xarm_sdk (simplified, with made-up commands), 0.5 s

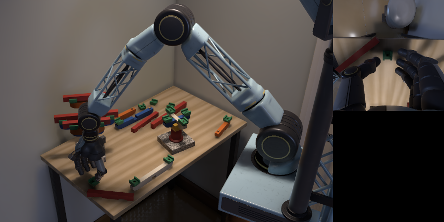R 719 165 68, 7 -3 -100, 94 -32 7, 43, tips 0 -34 176, 30 32 178, 0 32 178, -30 31 178. Camera -102 1186 1226, 36 -74 -56, -89 -45 1
arm.set_servo_cartesian([719.1, 164.5, 68.0, 175.8, 0.2, 71.2])
arm.set_gripper_position(239)
arm.move_thumb(0.0, -34.0, 176.1)
arm.move_index(30.3, 32.3, 178.3)
arm.move_middle(0.0, 32.0, 178.0)
arm.move_ring(-30.3, 31.5, 178.0)

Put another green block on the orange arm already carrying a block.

arm.set_servo_cartesian([718.4, 163.0, 51.4, 175.9, 0.2, 71.2])
arm.set_gripper_position(238)
arm.move_thumb(0.0, -34.2, 176.0)
arm.move_index(30.3, 31.7, 177.5)
arm.move_middle(0.0, 31.8, 178.0)
